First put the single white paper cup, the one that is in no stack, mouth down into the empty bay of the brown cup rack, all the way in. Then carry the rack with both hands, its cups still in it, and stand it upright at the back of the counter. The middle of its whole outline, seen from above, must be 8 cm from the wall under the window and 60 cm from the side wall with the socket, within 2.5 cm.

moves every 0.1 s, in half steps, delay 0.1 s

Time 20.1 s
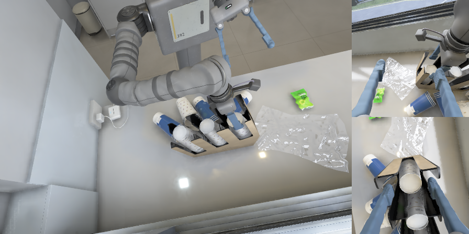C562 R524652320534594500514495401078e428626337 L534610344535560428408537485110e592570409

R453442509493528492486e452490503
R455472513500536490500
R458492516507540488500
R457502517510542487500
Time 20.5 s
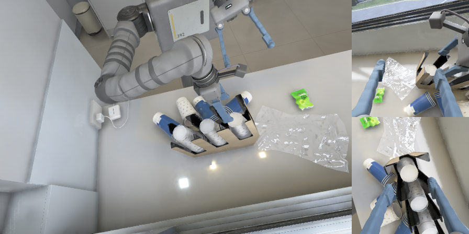C562 R516643322538592490496491400078e419622337 L534610344535560428408537485110e592570409

R457506517513544487500
R458506518513544487500
R458504518511544486500 L500500500500498500460
R459506517511544486500 L500500500500498500460
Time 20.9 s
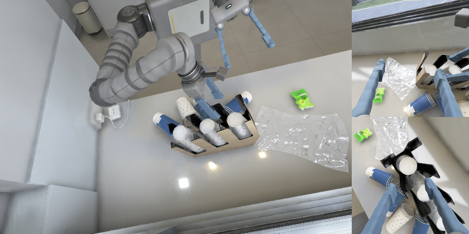C562 R509644325543589486470499404064e411628338 L534610344535560428408537485110e592570409

R458506518511544486500 L500500500500500500460
R458506516513544487500e462536514 L500500500500500500460
R458508516511544489500 L501502498500500500460
R459514514511544489500 L499506494500500500461
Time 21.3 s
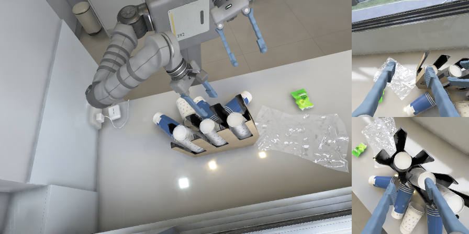C562 R502644327546586480447508416064e403634341 L534610344536560428408537485062e592570409

R459520511510544487500 L497516488
R460524510511544486500 L492530474e491506485
R461526508511544486500 L489544461498500499500e487508480
R461526508511544486500 L489552451497502500500e484514472
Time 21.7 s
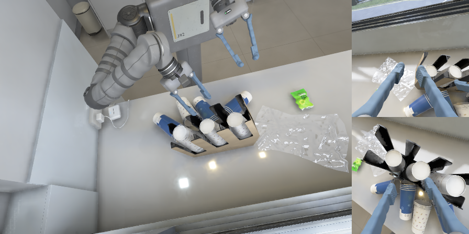C562 R495648329547584473428518433064e397640343 L533613341536560428408537485028e592570407

R462526506511544486500 L489558446e481514473
R462526506510544487500 L490560444497502500500e480518470
R462526506510542487500 L487562445e477518467
R462524506510542487500e466516522 L487560447e475514471
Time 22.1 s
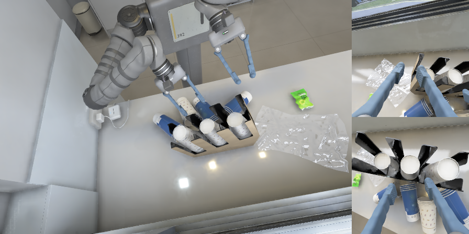C562 R488652331546582466415528455064e391646347 L531623332535559427408537485028e588573403

R467522507509538489500e464506520 L488552453497502500500e477512475
R474518505507528490500e471502515 L492540464
R482512504506518495500 L495526476
L497514488
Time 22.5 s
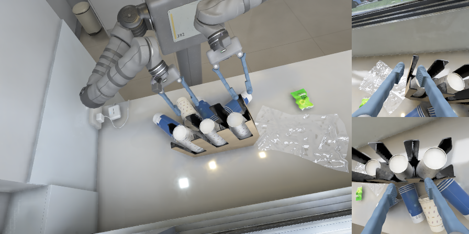C562 R483656332543581461410536475064e385648350 L530632325535558426408537485028e584575398

hold
R499500502500502500500
hold
hold
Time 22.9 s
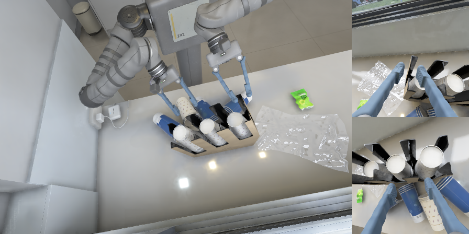C562 R482656332543581460410537478064e384648351 L529633324535558426408536485028e584576397

R505510494 L505510494
R511522489e499504502 L511522486e501502498
R520540477e500508503 L521542473e502508494
R526550472 L526556462e504520488
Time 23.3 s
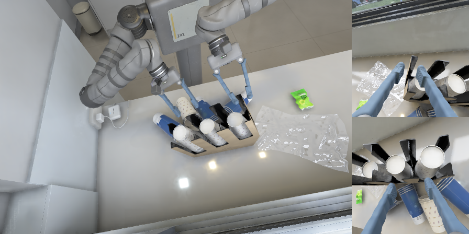C562 R483658331543581460410537478064e384648351 L530635322535558426408536485028e584577397

R525550474 L528560456e504524485
R521544479 L528556454e500518487
R514528485 L521538463
L514524473
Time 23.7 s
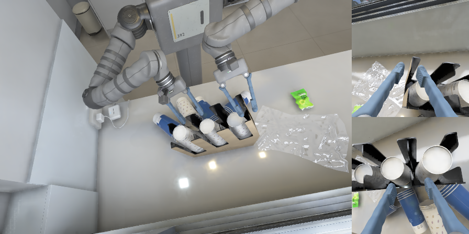C562 R487666326543581460410536478064e386652352 L535644315535558426408537485028e585580395

L507512485
hold
hold
R500500500500500500466 L500500500500500500472
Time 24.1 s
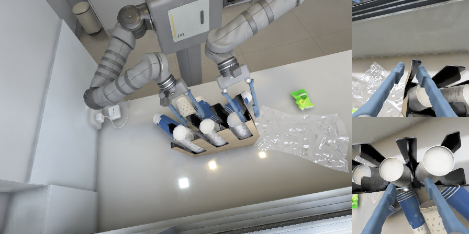C562 R488667326543581460410537478064e386653352 L536647312535558426408536485028e585581394

hold
hold
hold
hold
hold
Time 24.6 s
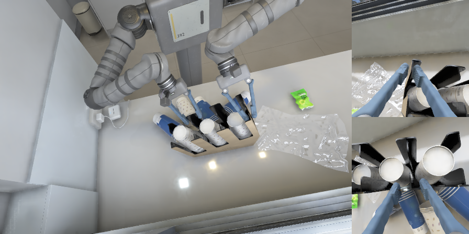C562 R488667326543581460410537478043e386653352 L536647313535558426408536485003e585581394

R500500500
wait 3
R501494496 L501494496
R502488491 L502488491
R505480476 L507478478
R510474460 L510472460
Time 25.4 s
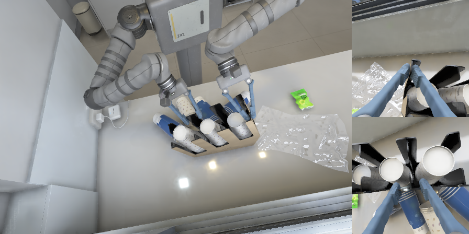C562 R488667325543581461410537478043e386653351 L536646312535558427408537485002e585581394

R518474433 L517470435
R524476413 L524476413
R529482394e534472476 L529480394
R533488384e539470475 L533488384
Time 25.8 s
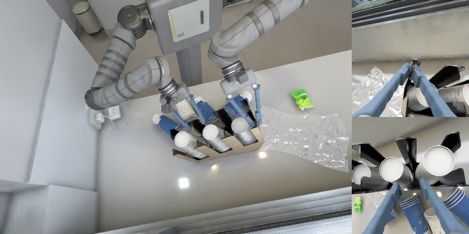C562 R491663315543581461410537477042e390651349 L539642302535558427408537485002e585583393

R534492377 L534490377
R534496377 L534494377
R533500382 L533498382
R530506392 L530504392
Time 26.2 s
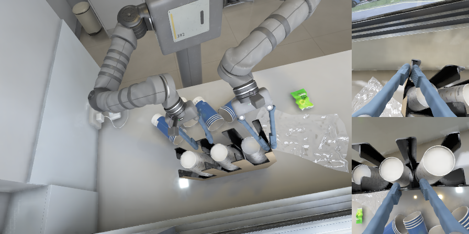C562 R497662295543581461410537478042e398646344 L545641282535559427408537485002e581589387

R525514411 L525512411
R518522431 L520520432
R513524454 L513524454
R506524472 L508522473498500499500
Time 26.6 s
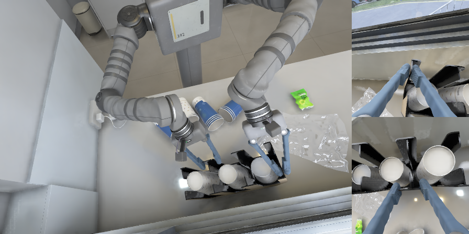C562 R501664279543581461410537478043e407646341 L549643266535558427408536485002e575597381

R503518487 L504516488
R501510496 L501510496
hold
hold
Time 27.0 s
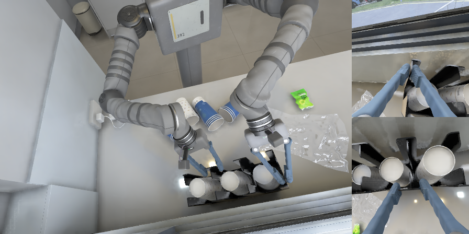C562 R502667275543581460410537478043e409647341 L551647262535558426408537485002e574601380

hold
hold
hold
hold
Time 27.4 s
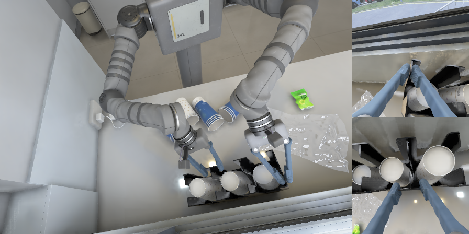C562 R502667275543581460410537478042e409647341 L551647262535558426408537485002e574601380

hold
hold
hold
R500498500 L500498500
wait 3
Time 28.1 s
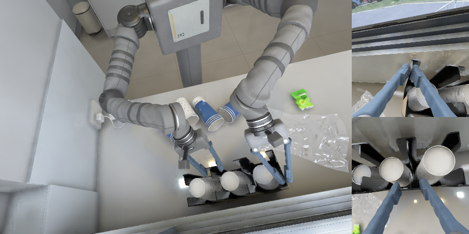C562 R502667275543581460410537478043e409647341 L551647262535558426408537485002e574601380

hold
L499498502
hold
hold
R500500500500500500522 L500500500500500500520
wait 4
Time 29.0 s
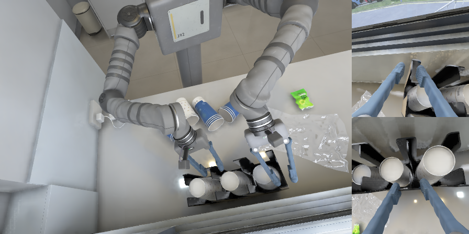C562 R502667275543581460410537478054e409647341 L551647262535558426408537485026e574601380

hold
R499500502 L499500502
R494492505 L495494509
R487482513 L489486521
R483460535 L480466543
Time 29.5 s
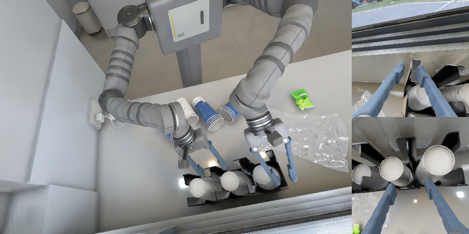C562 R502667276543581460410537478065e409647341 L550646263535558426408537485026e574601380

R482444559 L471444564
R488438581 L466424577
R496442590 L462414579
R501460574 L469424567
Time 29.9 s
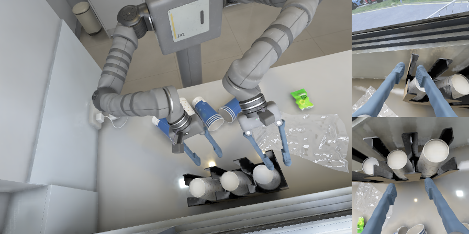C562 R499658286543581460410537478065e404643342 L545637273535557426408537485026e577593384

R502476550 L477442550
R502490524 L486468527
L493486512
hold
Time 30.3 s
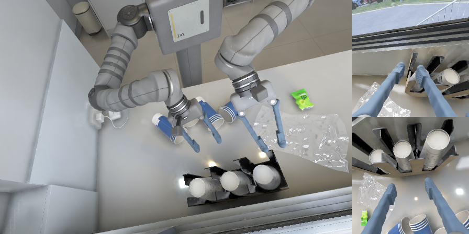C562 R500653294543581460410537478065e402640342 L541627281535557426408537485026e578584388

R502500501
hold
hold
hold
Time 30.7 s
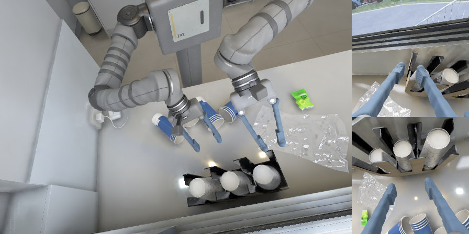C562 R500653294543581460410537478065e402640342 L541627281535558426408537485026e577583389

hold
hold
hold
hold
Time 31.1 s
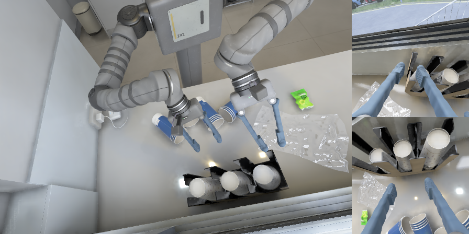C562 R500653294543581460410537478065e402640342 L541627281535558426408537485026e577583388

done
